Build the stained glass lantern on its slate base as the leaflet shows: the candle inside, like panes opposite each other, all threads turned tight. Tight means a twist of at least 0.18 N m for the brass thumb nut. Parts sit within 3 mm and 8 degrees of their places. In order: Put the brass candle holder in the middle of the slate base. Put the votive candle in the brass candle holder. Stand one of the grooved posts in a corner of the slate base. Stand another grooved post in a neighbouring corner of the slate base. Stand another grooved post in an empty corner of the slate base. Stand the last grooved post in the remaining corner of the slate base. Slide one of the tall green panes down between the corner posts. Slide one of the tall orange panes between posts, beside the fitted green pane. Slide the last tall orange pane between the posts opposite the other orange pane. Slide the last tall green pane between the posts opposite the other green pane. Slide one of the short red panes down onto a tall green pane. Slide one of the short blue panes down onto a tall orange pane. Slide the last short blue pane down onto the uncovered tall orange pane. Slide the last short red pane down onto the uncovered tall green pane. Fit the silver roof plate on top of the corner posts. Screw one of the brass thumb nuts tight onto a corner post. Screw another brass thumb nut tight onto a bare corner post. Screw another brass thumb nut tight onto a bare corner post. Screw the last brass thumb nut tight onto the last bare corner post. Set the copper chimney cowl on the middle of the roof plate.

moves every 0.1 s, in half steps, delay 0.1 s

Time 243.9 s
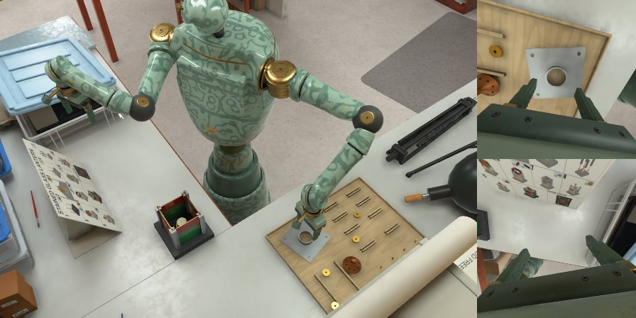C550 R344758518500600500413500549110e408732501 L551821432500600500444500583074e592721472

hold
hold
hold
hold
L500514500
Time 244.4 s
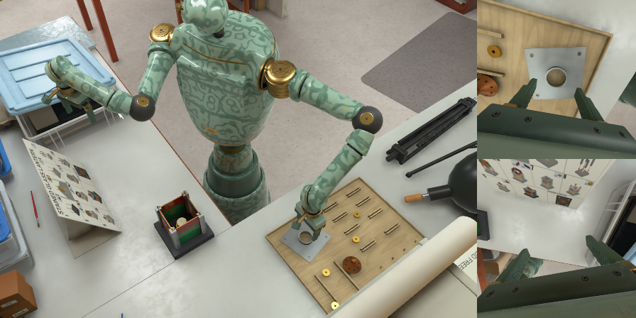C550 R344758518500600500413500549110e408732501 L551821432500600500444500583074e591722472

L500532500
L500548500
L501554502
L501546502e479512476
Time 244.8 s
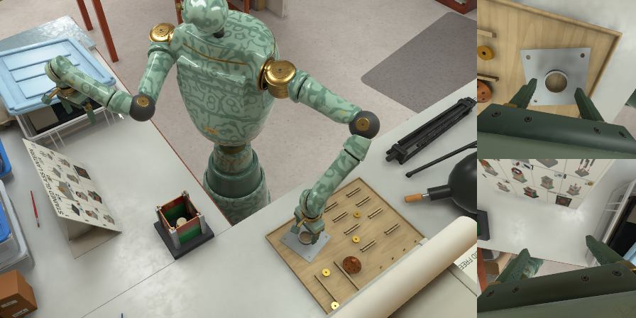C550 R344758518500600500413500549110e408732501 L551831431500600500444500583074e588725467

L501532502
L502516499
hold
L500498500
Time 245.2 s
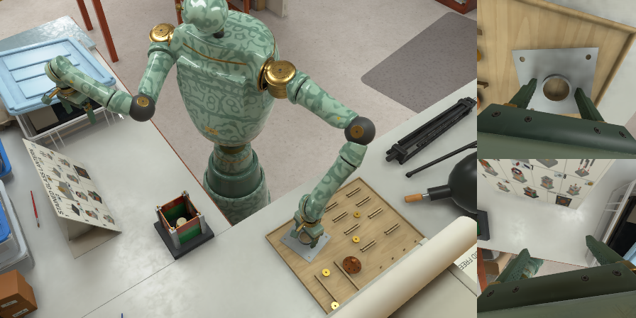C550 R344758518500600500413500549110e408732501 L551836432500600500444500583074e585726465

hold
L500498500500500500460
L500500500500500500460
L500500500500500500460
L501500502500500500490
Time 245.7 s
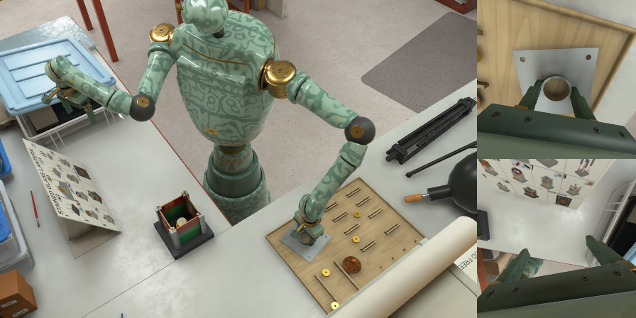C550 R344758518500600500413500549110e408732501 L551835431500600500444500583055e585726465

L501500502500500500490
L501500502500500500490
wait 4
L500478500
L497454499
L490422499
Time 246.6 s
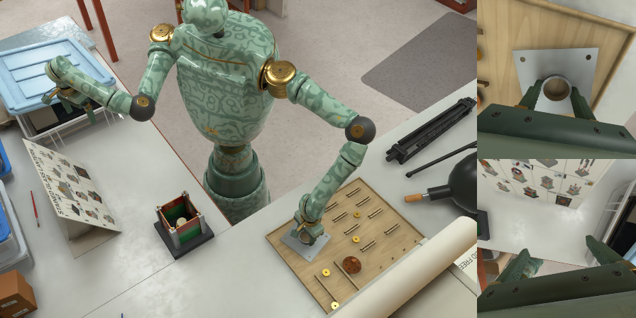C550 R344758518500600500413500549110e408732501 L551832431500600500444500583055e588724467

L479396502500502500500
L453388505500504500500
L425394507500506500500
L399416507500506500500
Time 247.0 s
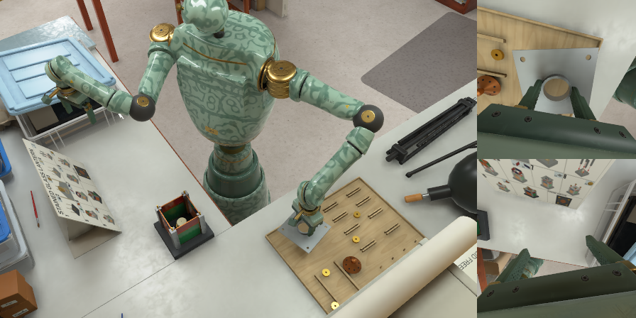C550 R344757518499600500413500549110e408732501 L544811432500600499446500584055e592720473

L380436508500508500500
L371450509502508499500e438494426
L370456510501508502500e425494423
L370458510501508502500e410492423
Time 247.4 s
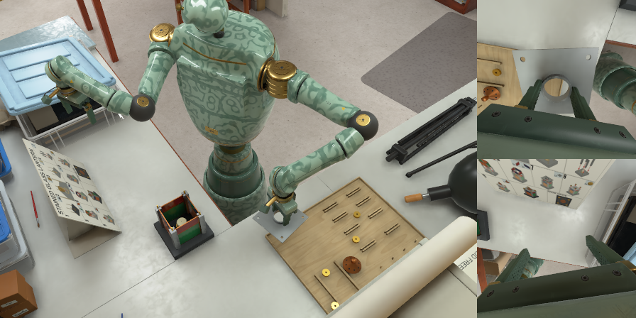C550 R344757518499600500413500549110e408732501 L519798434500600500450500587055e580719458

L371460512500508500500
L370460510498508501500
L370460510499508503500
L370458510501510502500
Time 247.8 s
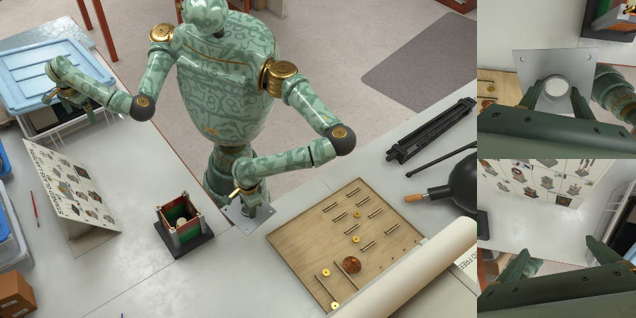C550 R344758518499600500413500549110e408732501 L491790437500600500456500590055e557718444

L370458510500510500500
L371460512498508501500
L371462512498508501500
L370466510499508503500
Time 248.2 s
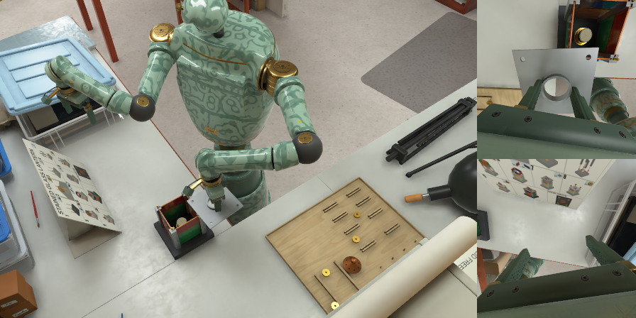C550 R344758518499600500413500549110e408732501 L462781439500600500461500592055e530714439

L376480508499508503500
L403518507499506503500
L436552504498504501500
L469556501498502501500
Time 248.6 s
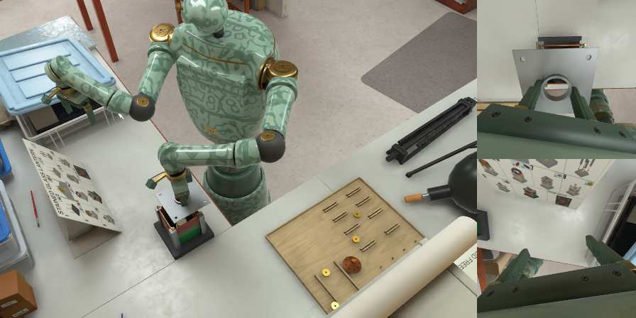C550 R344758518500600500413500549110e408732501 L438782441500600501466499594055e509717441

L493542500
L502524499
L502512499
L502506499
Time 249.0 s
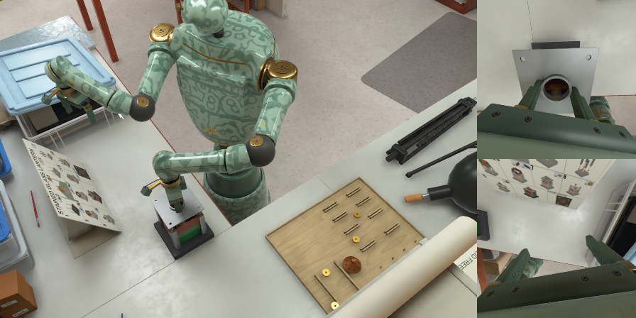C550 R344758518500600500413500549110e408732501 L436789441500600500467500594055e507721441

L503502501
hold
hold
hold
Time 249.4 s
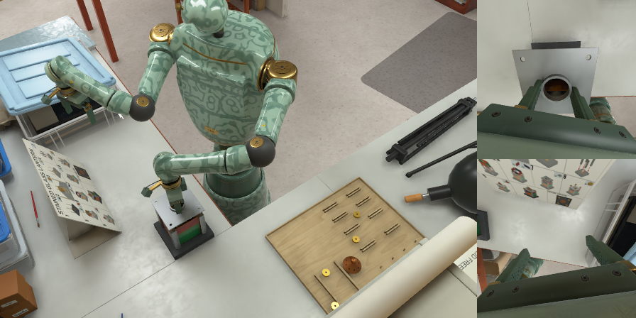C550 R344758518500600500413500549110e408732501 L436790441500600500467500594055e507721441

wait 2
L500500500
L500506500
L499510503
L499510503500498500500
L500508500
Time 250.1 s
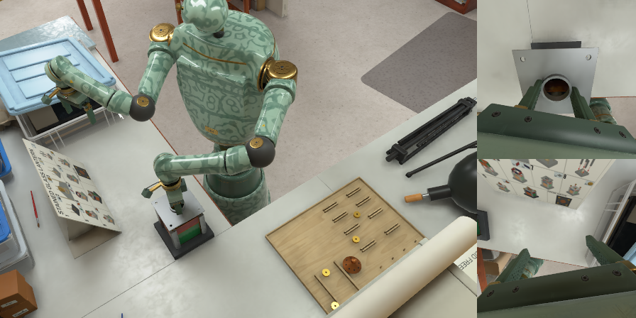C550 R344758518500600500413500549110e408732501 L436792441500600500467500594055e507722442

L500508500
L501510502
L501510502
L500508500
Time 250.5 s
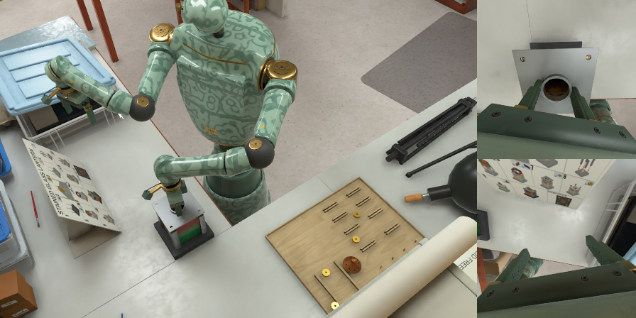C550 R344758518500600500413500549110e408732501 L436795441500600500466500594055e507724442

L500508500
L501510502
L501510502
L501510502
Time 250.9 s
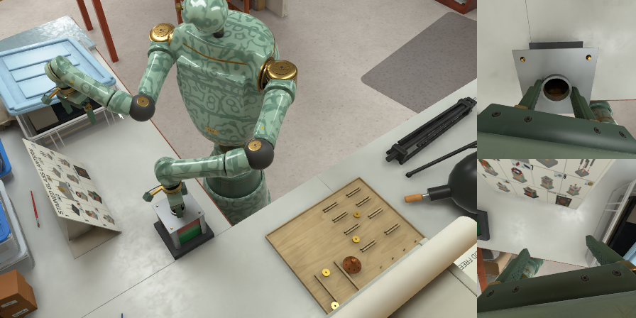C550 R344758518500600500413500549110e408732501 L436797441500600500466500594055e506725442

L501508502
hold
hold
L500500500500500500515
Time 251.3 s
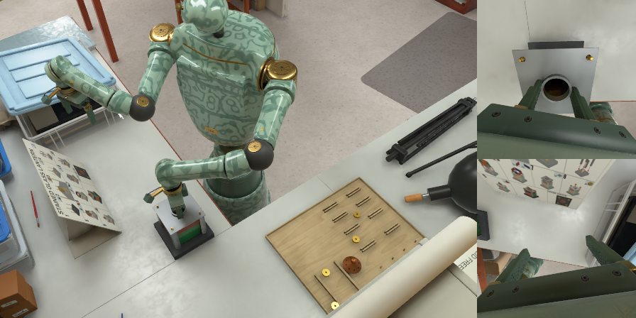C550 R344758518500600500413500549110e408732501 L436799441500600500466500594055e506726442

hold
hold
hold
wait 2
L500480500
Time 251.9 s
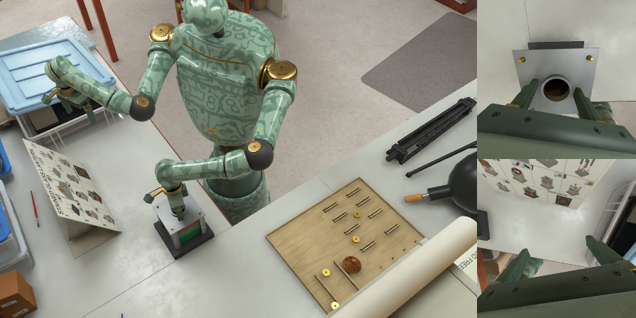C550 R344758518500600500413500549110e408732501 L436799441500600500466500594070e506726442

L506462501
L527446504500492500500
L557446506500482500500
L592472508500470500500
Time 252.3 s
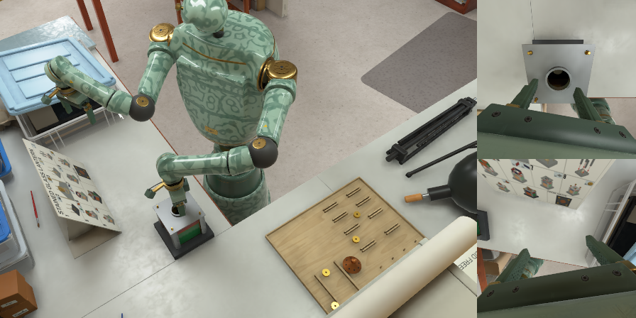C550 R344758518500600500413500549110e408732501 L441789442499600500460500592070e513720440

L618504510500462500500
L629520513502460499500
L630524514502460499500
L630524514502458499500
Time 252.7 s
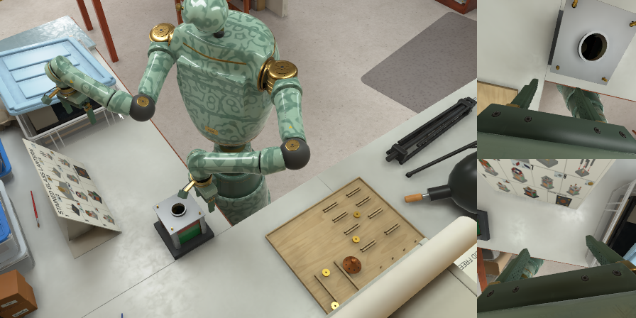C550 R344758518500600500413500549110e408732501 L467791443499600499436500577070e539722439

L631524513502458499500
L631524513502460499500
L630526514501460497500
L629524513501458497500
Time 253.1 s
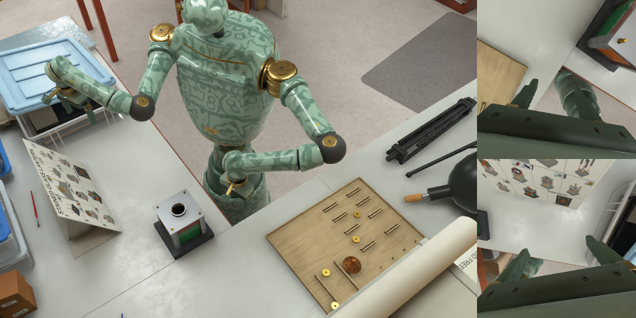C550 R344758518500600500413500549110e408731501 L495797446499600499416499554070e566724449

L629524513502458499500
L630524514502458499500
L630524514501460497500
L627522514499460498500
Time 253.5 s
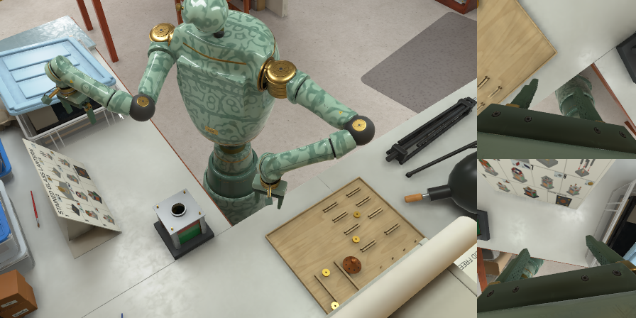C550 R344758518500600500413500549110e408731501 L523802448499600500403499525070e588721467

L629522513500460500500
L628522511500460500500e554474596
L628522511501460497500e541480590
L626522512502460499500e532480584
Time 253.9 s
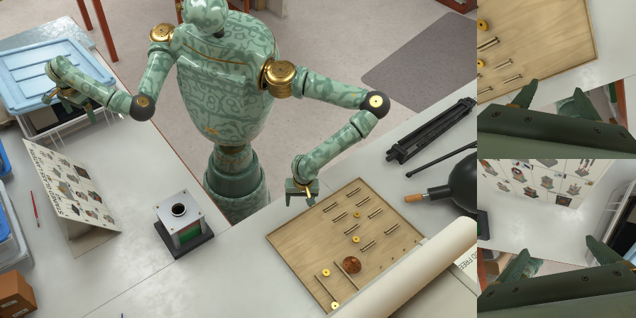C550 R344758518500600500413500549110e408732501 L551807450500600500400500495070e601716488

L626522512500460500500e523484578
L626522512499460498500
L627524514499460498500
L626522512500460500500
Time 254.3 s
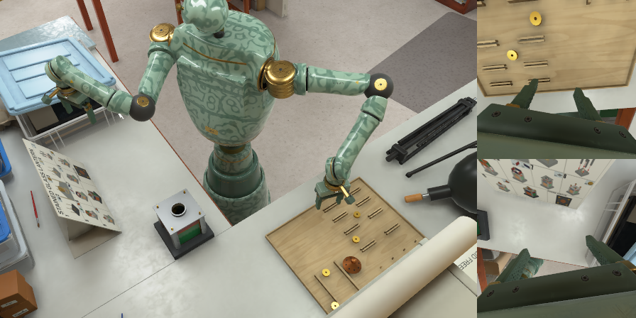C550 R344758518500600500413500549110e408731501 L578812453499600500406499465070e605712503

L625522510500460500500e505504533
L605524509499466498500e504512524
L580526509499474498500e502516506
L547528505501486497500e499514496
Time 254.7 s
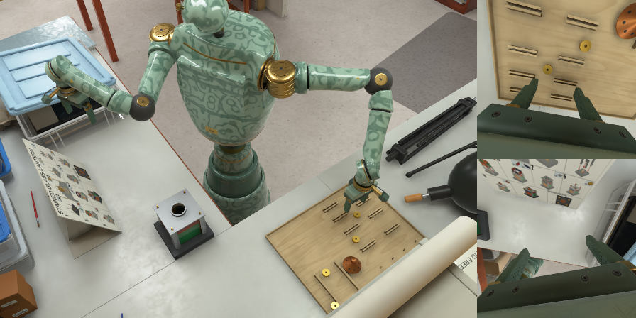C550 R344757518500600500413500549110e408731501 L601818454499600500418499443070e605714508

L517526501
L502518499
L500510500500500500500
hold
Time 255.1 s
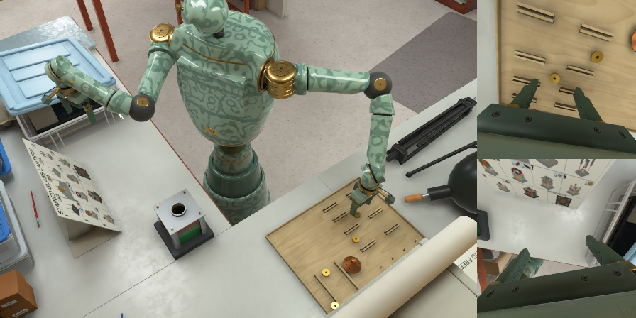C550 R344758518500600500413500549110e408732501 L603822454499600500419500441070e605716506

L500502500
hold
hold
hold
L501514504500498500468
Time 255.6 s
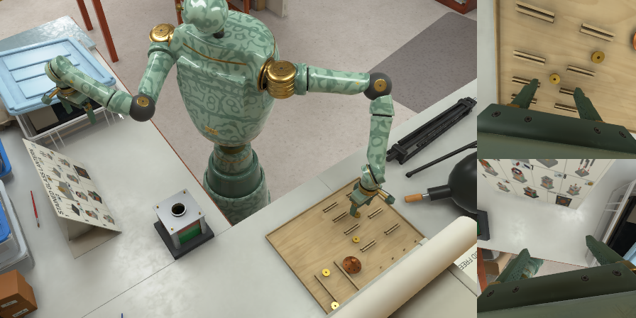C550 R344758518500600500413500549110e408732501 L603823454499600500419500441070e605716506

L502530506500496500500
L502544503
L501552504
L499546503
